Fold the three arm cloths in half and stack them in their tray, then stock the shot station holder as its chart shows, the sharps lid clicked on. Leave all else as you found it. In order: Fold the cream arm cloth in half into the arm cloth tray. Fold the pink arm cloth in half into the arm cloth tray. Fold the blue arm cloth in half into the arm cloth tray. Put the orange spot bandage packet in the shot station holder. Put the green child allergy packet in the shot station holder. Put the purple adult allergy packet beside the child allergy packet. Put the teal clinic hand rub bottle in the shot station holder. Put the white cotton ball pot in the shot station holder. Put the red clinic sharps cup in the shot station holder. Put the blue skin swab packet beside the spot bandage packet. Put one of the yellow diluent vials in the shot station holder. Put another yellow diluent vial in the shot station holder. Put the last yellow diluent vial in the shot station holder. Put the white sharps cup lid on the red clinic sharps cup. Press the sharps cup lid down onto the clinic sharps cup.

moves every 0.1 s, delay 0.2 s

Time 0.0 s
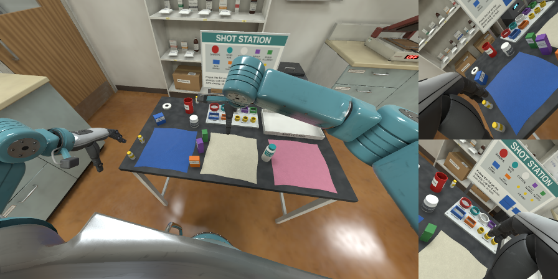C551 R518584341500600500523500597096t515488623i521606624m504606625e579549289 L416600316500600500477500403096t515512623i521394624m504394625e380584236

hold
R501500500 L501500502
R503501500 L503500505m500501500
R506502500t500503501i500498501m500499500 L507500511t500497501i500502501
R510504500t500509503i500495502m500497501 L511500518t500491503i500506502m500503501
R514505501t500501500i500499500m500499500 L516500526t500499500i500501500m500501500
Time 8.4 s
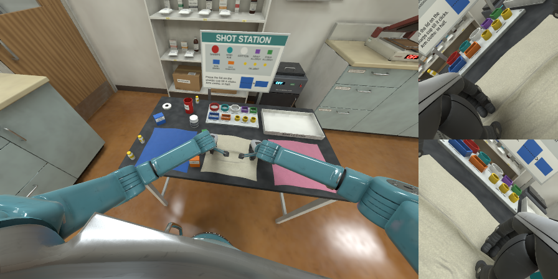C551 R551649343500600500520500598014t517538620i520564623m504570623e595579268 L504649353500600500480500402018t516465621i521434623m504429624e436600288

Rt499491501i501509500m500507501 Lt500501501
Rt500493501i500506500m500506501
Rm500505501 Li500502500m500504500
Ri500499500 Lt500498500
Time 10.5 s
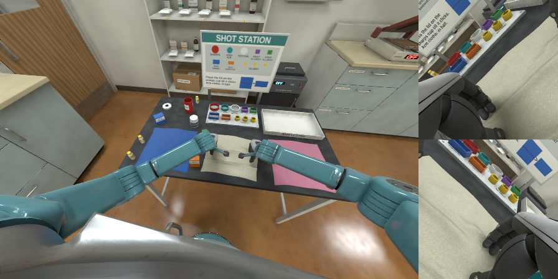C551 R551649343500600500520500598041t515520625i521578626m504575626e595579268 L504649353500600501480501402026t515473624i521432625m504433625e436600289

Rt500499500i500496499m501500500 Lt500499500m500501500
R501503500t500505500i500494500m500495500 L500502501t500495500i500504500m500505500
hold
R500503500t500506500i500495500m500494500 L500503501t500494500i500504500m500505500
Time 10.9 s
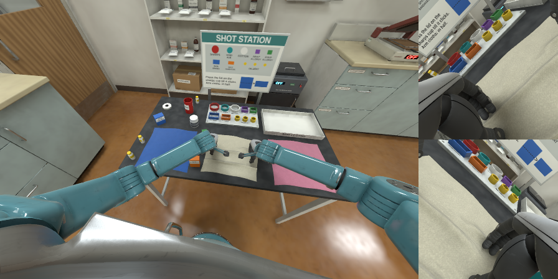C551 R551649343500600500520500598044t515516625i521575625m504575625e595579268 L504649353500600501480501402025t515473625i521433625m504434625e437600289

Rt500506500i500494500m500494500 L500504501t501493499i500504500m500505500
Ri500494500m500499500 Lt501492499i500504500m500505500
Rt500506500i500494500 Lt501491499i500504500m500505500
R500504500t500507499i500494499m500500499 L499503501i500504500m500505500
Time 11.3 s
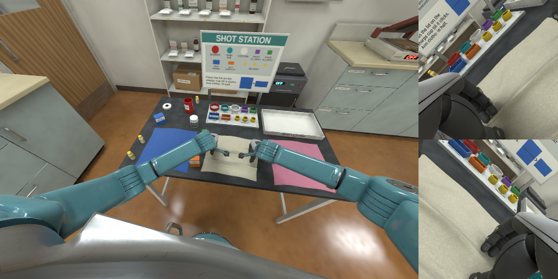C551 R551649343500600501520499598035t515519625i521568626m504572626e595579269 L504648353501600501480501402018t514472625i521438625m504440625e437600289

Ri500494499 Lt501490499i500505500m500505500
Rt500503500i500495500 Lt501491499i500505500m501505500
Ri500496500 Lt501491499i500505500m501506500
R501503501i500495500 Lt501490499i500505500m500506500
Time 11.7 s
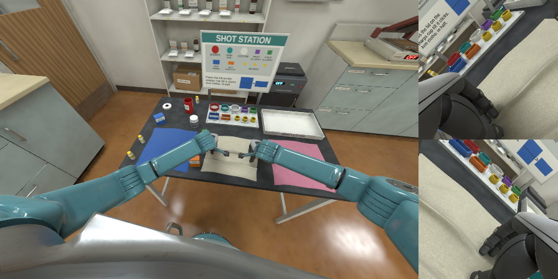C551 R551649343500600500520500598030t514521625i521561625m504572625e595579269 L504648353501600501480501402008t514468626i521444625m504446626e437600289

Ri500494500 Lt501490499i500505500
Ri500494500 Lt501492499i500506499m500502499
R501503500t501503499i500494499 L499504501t501489497i500504498m500504498
Rt501515496i499491496m500496499 Lt502476491i499512495m501508496
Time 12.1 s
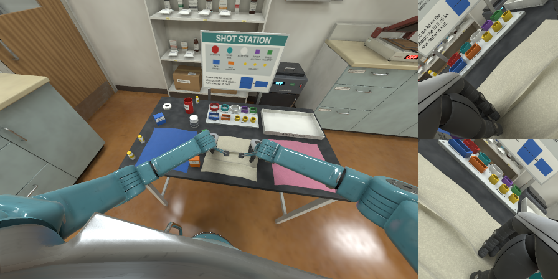C551 R551649343500600500520500598028t514521625i521557626m504572625e595578269 L504648353501600501480501402000t515464626i521448626m504450626e437600289

Rt503527492i498484493m500491498 Lt504464483i498519490m501512493
Rt504535486i498480489m500488496 Lt505459479i497522488m502514492
R500502500t503527489
R500502500t503526489i499482491m500495499 Lm500513493
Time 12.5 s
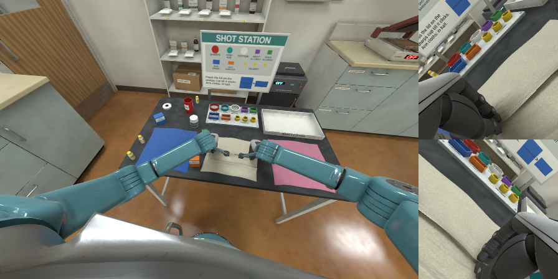C551 R551649343500600500520500598007t515535622i520549623m504565624e595579268 L504648353501600501480501402000t514462626i521453625m506452625e437600289

R500503500t503526489i498481491m500497500 L498504500t507461480
Rt503527488i498479490m500497500
Rt504528487i497477489m500496499
Rt504529487
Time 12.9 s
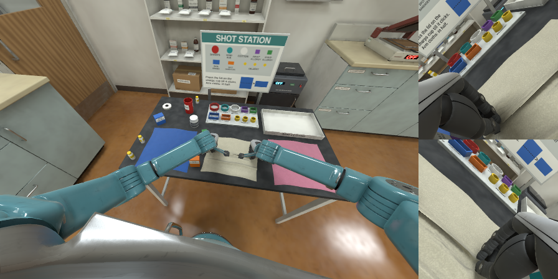C551 R551649343500600500520500598002t515537622i521549624m504558622e595579269 L504648353501600501480502402000t513461625i521454624m504453625e437600289

Rt504530486i497476488m500497500 L499505500
R500503500m500497500
Rt505530486i496476487
Rt506530486m501496499
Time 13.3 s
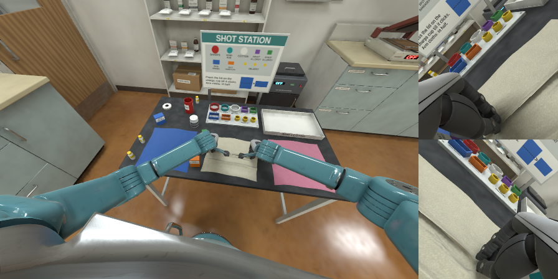C551 R551649343500600500520500598000t514538623i521549625m504555621e595579269 L504648353501600501480502402000t513461625i521454624m504453625e437600289

Rt506531486 L498504500
Rm500495498
Rt505531485m500495498
hold
hold
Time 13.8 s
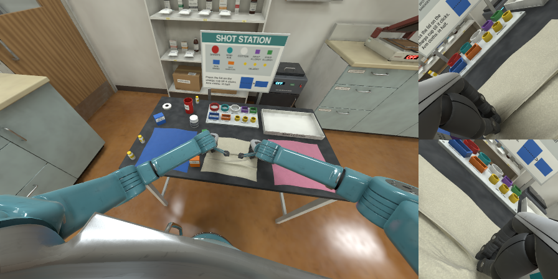C551 R551649343500600500520500598000t514540623i522549625m504555622e595579269 L504648353501600501480502402000t513461625i521454624m504453625e437600289

R502501500 L499502500
R502498500 L499500500
R502494500t506530485 L499496500
R501489501 L498491500
R502486501 L498487501499500501500
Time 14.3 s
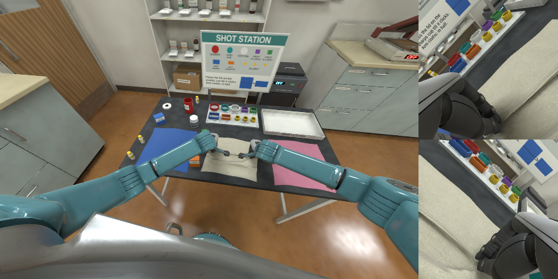C551 R551648343500600500520500598000t513541623i522548625m504555622e595579268 L504648353501600501480501402000t513461625i521454624m504453625e437600289

R502485501 L499487501
R502486501 L500487501
R502488500 L499490501
R501491500 L498493501
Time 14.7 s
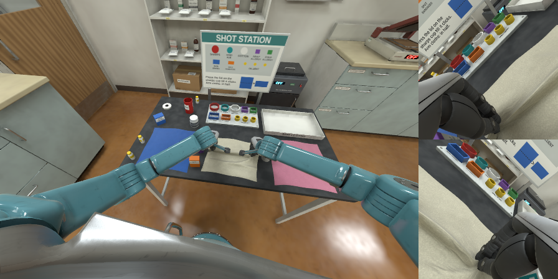C551 R551643343500600500520500598000t513541623i522548625m504555622e597577268 L504643353500600500480500402000t512460625i521454624m504452626e437599290

R502495501 L499496501
L499498501
hold
hold
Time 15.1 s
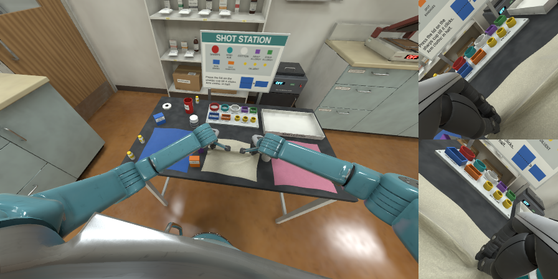C551 R551640343500600500520500598000t513541623i522548625m504555622e598576269 L504640353500600500480500402000t512460625i521454624m504452626e437599290

hold
R502497501 L499498500
R501495501 L499496500
R501492501 L499493501
R501489500 L499490501
R501485500 L499486501
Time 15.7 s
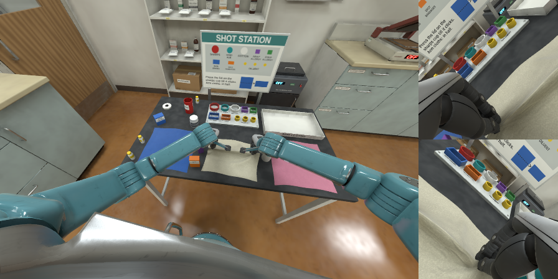C551 R551639343500600500520500598000t513541623i522548625m504555622e598575269 L504640353500600500480500402000t512460625i521454624m504452626e437599291

R501482501 L500483501
R501479501e505488504 L500480500
R501477501 L500477500
R501476500 L499476500
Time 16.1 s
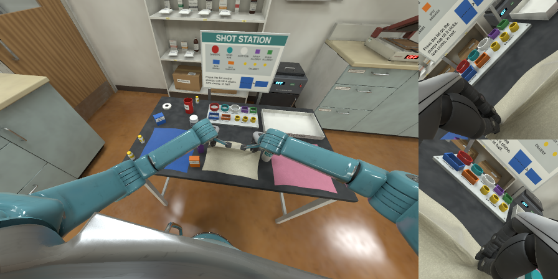C551 R551634343500600500520500598000t513541623i522548625m504555622e599573269 L504634353500600500480500402000t512460625i521454624m504452626e437598292

R501475500m500494498 L500476500
R501476500 L500477500
R501476500 L500477501
R501476500t506529485 L500476501e501491510
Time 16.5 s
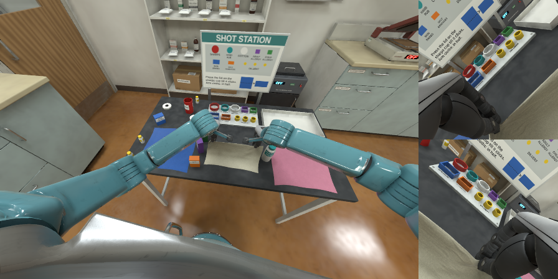C551 R551624343500600500520500598000t513542623i522548625m504555623e601569270 L504624353500600500480500402000t512460625i521454624m504452626e437596294

R501476500 L499476500
R500476501 L499476500
R500476501 L499477500
R501478500e502487504 L500479500
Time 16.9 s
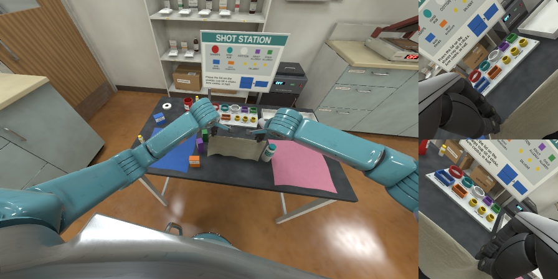C551 R551614343500600500520500598000t513542623i522548625m504554623e603564271 L504614353500600500480500402000t512460625i521454624m504452626e438592298

R501481500 L500482500
R501485500 L500485500
R501488500 L499488500
R501492500 L499492501
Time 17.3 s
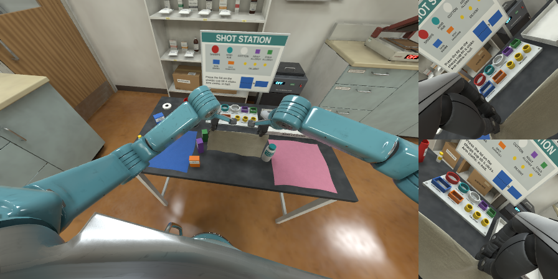C551 R551605343500600500520500598000t513542623i522548625m504554623e604560273 L504606353500600500480500402000t512460625i521454624m504452626e440589301

R501495500 L500495501
R501497500
hold
L499500500
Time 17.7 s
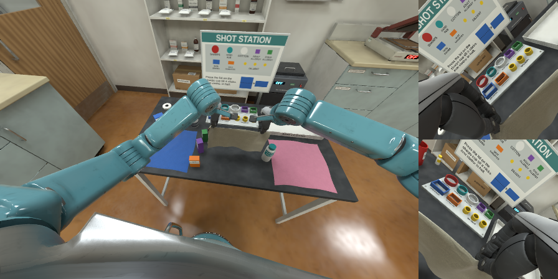C551 R551602343500600500520500598000t513542623i522548625m504554623e604558273 L504602353500600500480500402000t512460625i521454624m504452626e440588302

hold
hold
hold
hold
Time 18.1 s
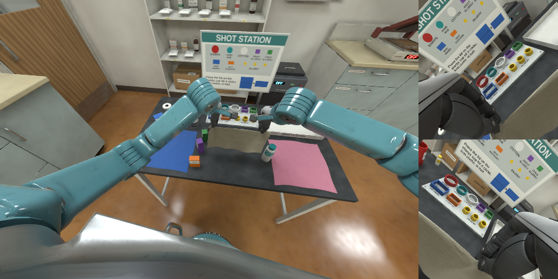C551 R551601343500600500520500598000t513542623i522548625m504554623e604558273 L504601353500600500480500402000t512460625i521454624m504452626e441588302

hold
hold
hold
R501500502 L500501502
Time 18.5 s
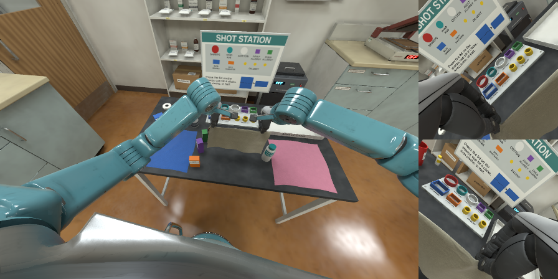C551 R551601343500600500520500598000t513542623i522548625m504554623e604558273 L504601353500600500480500402000t512460625i521454624m504452626e441588302

R501500504501500499500 L501500504501500500500
R502499508503500499500 L501499507503499500500
R503498511504500499500 L502498510504499499500
R504498515505499499500 L503498513505499499500
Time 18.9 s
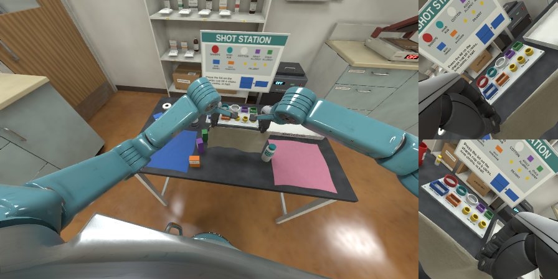C551 R551601344500600500520500598000t513542623i522548625m504554623e603558273 L504601353500600500480500402000t512460625i521454624m504452626e441587303

R505497519506499499500 L504497517506499499500
R506496523508499499500 L504497520508499499500
R506495526509499499500 L505496523509499499500
R507495528510498498500e497498503 L506496526510499498500i498518490
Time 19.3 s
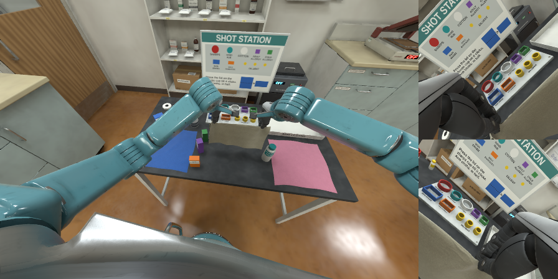C551 R552600348502600506520494598000t513542623i522548625m504554623e603558274 L506600358501600506481506402000t512460625i521454624m504452626e442587303

R508495530511498498500e496498503 L506495528511499498500
R508495530511498498500e495500504 L506495527510498498500
R507496528510499498500 L506496525510498499500
R506496524509499499500 L505497522509499499500
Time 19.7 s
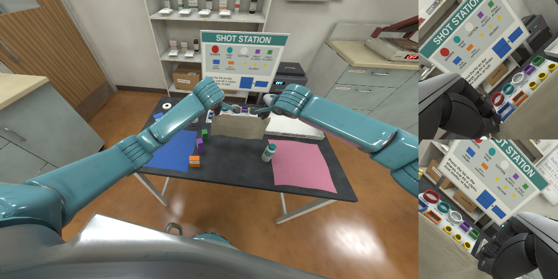C551 R555598361504598520517479596000t513542623i522548625m504554623e601558275 L508598370503598520483520404000t512460625i521454624m504452626e443585305

R505496521507499499500 L504497519508499499500
R504497517506499499500 L503497515506499499500
R504498513505499499500 L502499512505500499500
R503499509504499499500 L502499509504500499500
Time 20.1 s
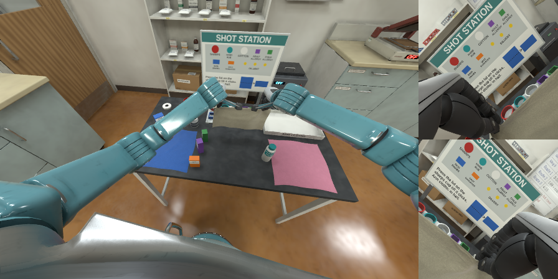C551 R557596372505595532515468594000t513542623i522548625m504554623e599558277 L511596379504595532486532406000t512460625i521454624m504452626e445583306

R502499506 L501500506
hold
R501499502501500500500
R501500501
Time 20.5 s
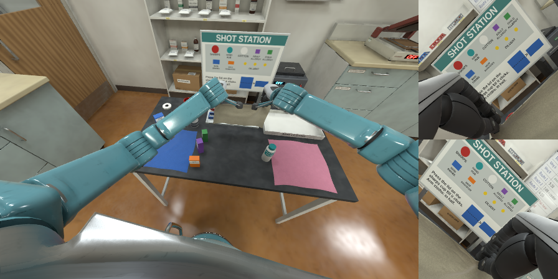C551 R558595376506593536514463592000t513542623i522547625m504554623e597559278 L512595383505593536487537408000t512460625i521454624m504452626e447583306

hold
hold
hold
B502496500
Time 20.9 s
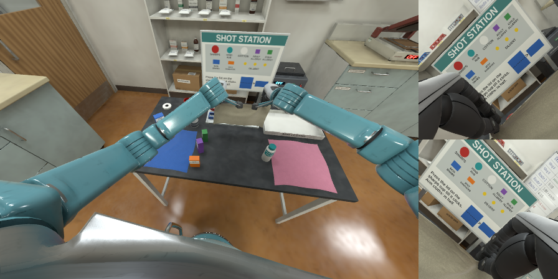C551 R559595377506593537514463592000t513542623i522547625m504554623e597559278 L512595383505593537487537408000t512460625i521454624m504452626e447582306

B506487500
B510476500
B515467500
B519459500
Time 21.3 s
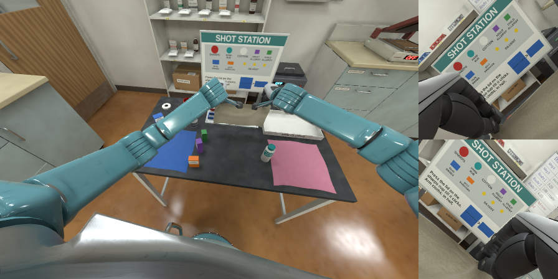C551 R560595377506593537513462592000t513542623i522547625m504554623e599559278 L513595384506593537487537408000t512460625i521454624m504452626e448583306

B522452500
B524446500
B525442500
B526440500
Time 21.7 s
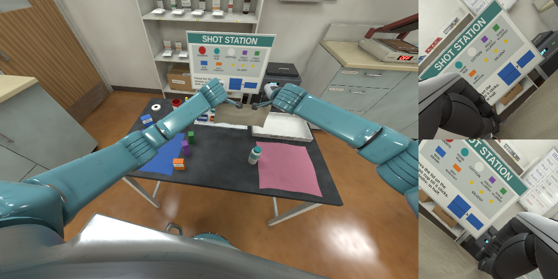C551 R564597377506593537513462592000t513542623i522547625m504554623e603561278 L517597384506593537487537408000t512460625i521454624m504452626e452585306

B527440500
B526441500
B525444500
B523449500
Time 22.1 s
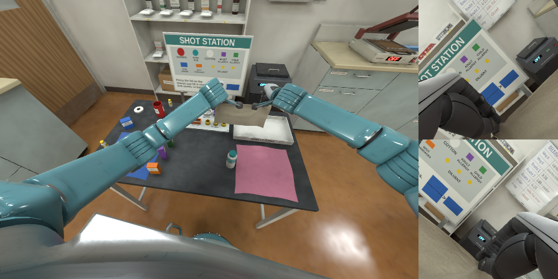C551 R563595376506593537513462592000t513542623i522547625m504554623e602559277 L516595382505593537487537408000t512460625i521454624m504452626e451582305

B520456500
B516463500
B512472500
B508481500
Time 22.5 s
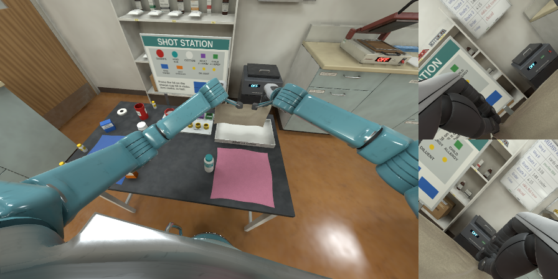C551 R561596377505593537513463592000t513542623i522547625m504554623e603560279 L514596384505593537488537408000t512460625i521454624m504452626e452583306

B504491500
hold
hold
hold
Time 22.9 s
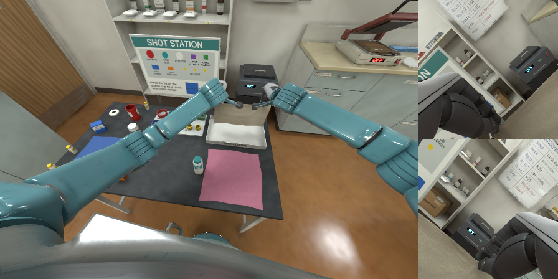C551 R559595379505593537513463592000t513542623i522547625m504554623e599559280 L512595385505593537488537408000t512460625i521455624m504452626e447582307

hold
hold
hold
R500500500
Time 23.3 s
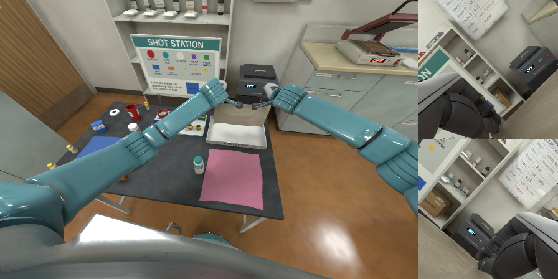C551 R559595378505593537512462592000t513542623i522547625m504554623e599559280 L512595385505593537488537408000t512460625i521455624m504452626e448582307

R500500500 L500500500
hold
R500501502 L500501502
R501502504 L500502503
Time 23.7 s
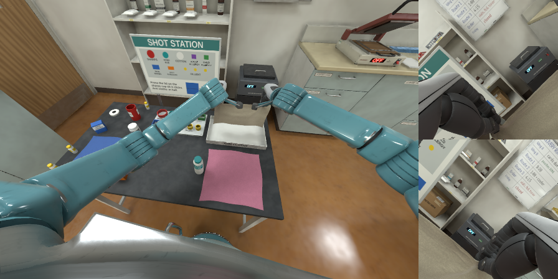C551 R559595378506593537513463592000t513542623i522547625m504554623e599559280 L512595385505593537488537408000t512460625i521455624m504452626e448582307

R502503506 L501503506
R502505509501500500500 L502504509501500500500
R502507512 L502506512
R503508514501500500500 L502507514501500500500
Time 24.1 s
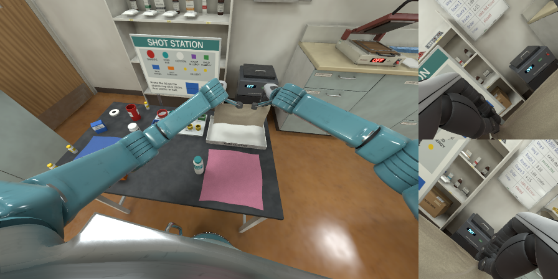C551 R559595379505593537513462592000t513542623i522547625m504554623e598559281 L512596385505593537488537408000t512460625i521455624m504452626e448582307

R503509517502500499500 L502508517502500499500
R503510518 L502509518
R503510518502500500500 L502510518502500500500
R503510518 L503509518
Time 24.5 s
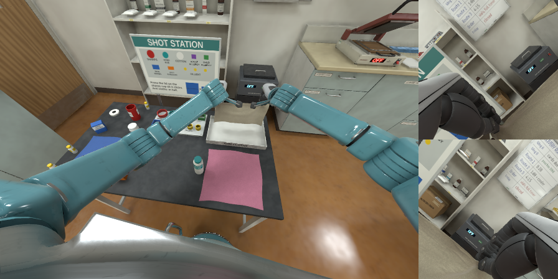C551 R560598386506592539513461591000t513542622i522547625m504554623e594560283 L514598392505592538488539408000t512460625i520455624m504452626e451580308

R504510518502500500500 L503510518502501500500
R503511517 L502510518
R502513515501500499500 L502512515
R502515512501500499500 L502514511501500500500
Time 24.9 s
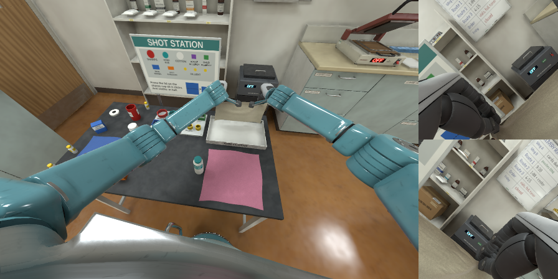C551 R561602392506591540513459591000t513542622i522547625m504554623e587561286 L515602398505592540488540409000t512460625i520455624m504452626e455578309

R502517507 L501516507
R501519503 L501519504
R501520501 L500520502
R500521500 L499521500
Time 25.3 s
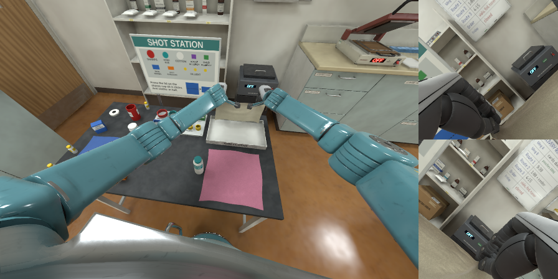C551 R562607398506591541512458590000t513542622i522547625m504554623e579562288 L515607404505591541488541410000t512460625i520455624m504452626e459575309

R500519498 L499519498
R500516497 L499517496
R500513496 L500513496
R500510497 L500511497
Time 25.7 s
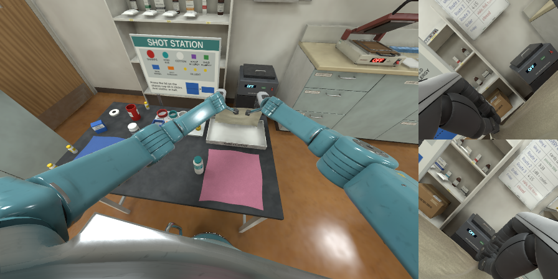C551 R562616398506591542512458590000t513542622i522547625m504554623e575566288 L515616404505591541488541410000t512460625i520455624m504452626e461577308

R500507498 L499507498
R500504499 L499504499
hold
hold
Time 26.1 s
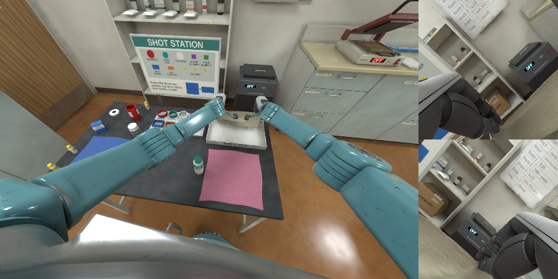C551 R562621397506591542512458590000t513542622i522547625m504554623e574568287 L515621403505591541488541410000t512460625i520455624m504452626e461578306

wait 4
R500501499 L500501498
R500502497 L499502497
R500503493499500500500 L499503494499500500500
R500504491497500500500e512499497 L498504491498500500500
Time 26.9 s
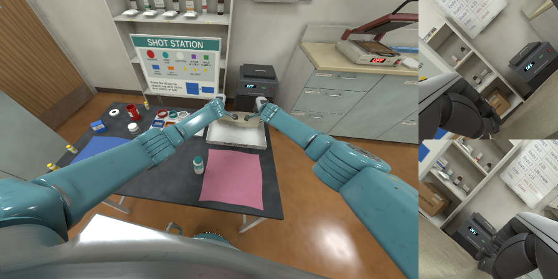C551 R562621397506591542512458590000t513542622i522547625m504554623e574568287 L515621403505591541488541410000t512460625i520455624m504452626e461579306

R500506488496500501500 L498506488497500500500
R498507486496500501500 L498507486496500501500
R498508484496500501500 L498508485496500501500e490507497
R499508484496500500500 L497508484496500501500
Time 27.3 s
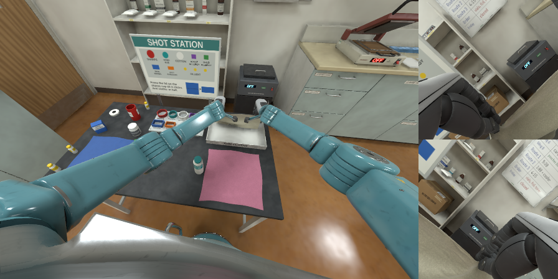C551 R561623393506592539513461591000t513542622i522547625m504554623e578569286 L515623399506592539488539409000t512460625i520455624m504452626e459582305

R498509484495500500500 L497509484495500501500
R498510484495500501500 L497509485495500500500
R499510484495500501500 L498510485495500500500
R499511485495500501500 L498511485495500501500
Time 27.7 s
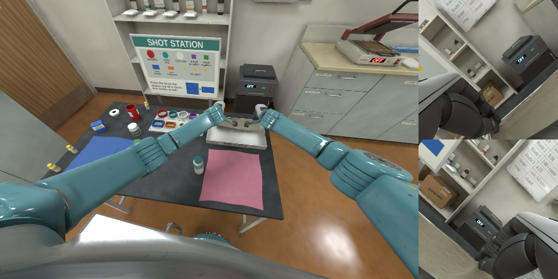C551 R560626386505594533513466593000t513542622i522547625m504554623e584571283 L514626392504594533488533407000t512460625i521455624m504452626e455585303

R499511486495500500500 L498511486495500501500
R498512486495500501500 L497512486495500501500
R498512486495500501500 L497512487495500501500
R499512487495500501500 L498512487495500501500
